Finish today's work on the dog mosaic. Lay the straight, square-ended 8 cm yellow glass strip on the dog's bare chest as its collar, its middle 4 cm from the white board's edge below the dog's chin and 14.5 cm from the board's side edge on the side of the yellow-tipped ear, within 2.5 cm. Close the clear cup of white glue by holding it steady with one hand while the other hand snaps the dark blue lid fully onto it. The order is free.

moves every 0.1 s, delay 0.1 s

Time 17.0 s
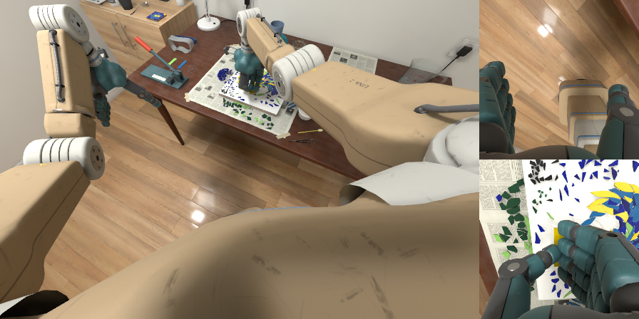C564 R511638422503600505546495589000t500491679i543508683m514508683r486508683l457508683e537565339 L394618365500600499595500531156t500597680i543407683m514407683r486407683l457407683e409580288

hold
hold
hold
hold
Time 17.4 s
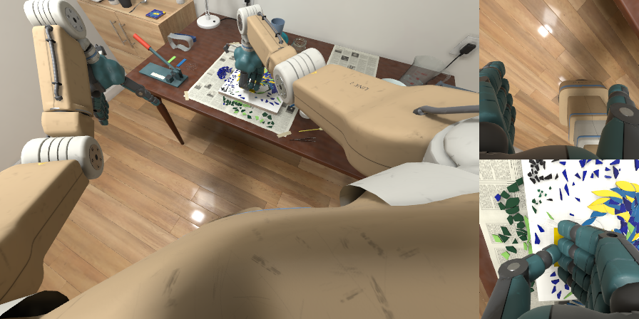C564 R512637421503600505546495589000t500491679i543508683m514508683r486508683l457508683e538566339 L394616365500600500595500531156t500597680i543407683m514407683r486407683l457407683e408579289

hold
R501499495
R501500494
R501501493
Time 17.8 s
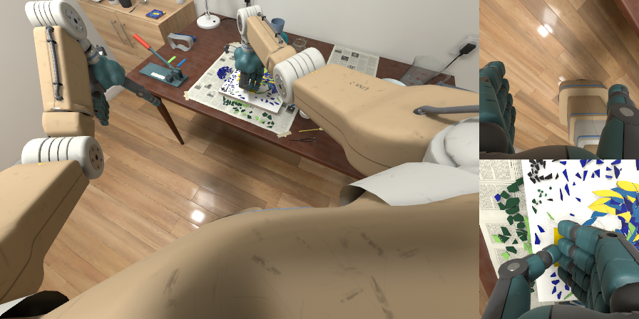C564 R511637421503600504546495589000t500491679i543508683m514508683r486508683l457508683e537566339 L394617365500600499595500531156t500597680i543407683m514407683r486407683l457407683e409579288

R500502493
R500503493
R501502493
R501502493
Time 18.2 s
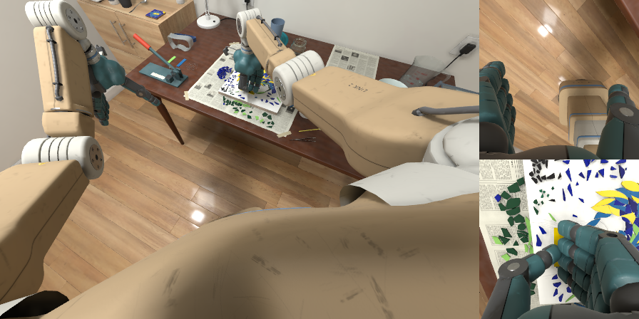C564 R511639421503600505546495589000t500491679i543508683m514508683r486508683l457508683e537567338 L394617365500600499595500531156t500597680i543407683m514407683r486407683l457407683e409579289

R500502494
R500502495
R501502495
R502502495
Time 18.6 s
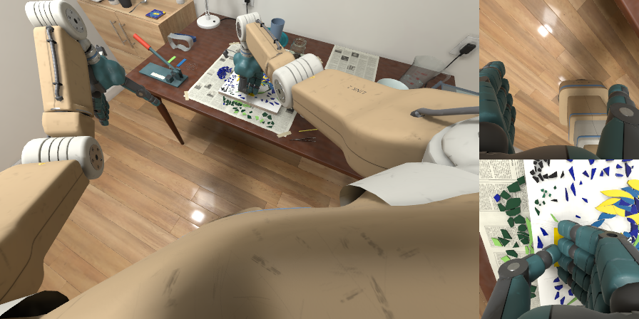C564 R511641420503600505546495589000t500491679i543508683m514508683r486508683l457508683e537568338 L394617365500600499595500531156t500597680i543407683m514407683r486407683l457407683e409579289

R502503495
R501503495
R502497495
R502496494
